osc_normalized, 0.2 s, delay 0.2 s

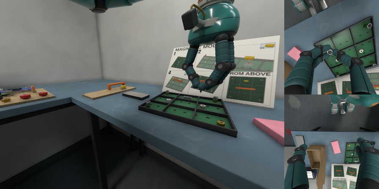R 290 -150 1085, 0 0 -100, 0 100 0, 126, tips 0 -75 146, 12 74 147, -12 74 147. L 441 54 905, 1 0 -100, 49 87 1, 4, tips 0 10 144, 12 -11 146, -12 -11 146. Base. Head 33 16. Camera 172 50 940, 81 52 -27, 54 -84 0

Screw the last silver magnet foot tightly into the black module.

[0.000, 0.000, 0.000, 0.000, 0.000, 0.000, -1.00, 0.000, 0.000, 0.000, 0.000, 0.000, 0.000, 0.000, 0.000, 0.000, 0.004, -0.068, -0.132, -0.005, -0.013, 0.027, 1.00, 0.000, 0.000, 0.000, 0.000, 0.000, 0.000, 0.000, 0.000, 0.000, 0.000, 0.000, 0.000, 0.000, 0.000]
